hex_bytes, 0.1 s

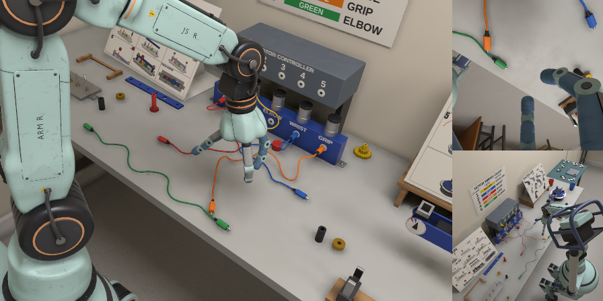R 91 587 654, 17 98 -8, 90 -19 -40, 98, tips 0 -117 122, 23 13 147, -23 13 147. Base. Camera 729, 5 64 77, 100 -8 0

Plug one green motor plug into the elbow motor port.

75D79F8D98007DC8BD504800800800800800800800800800800800800
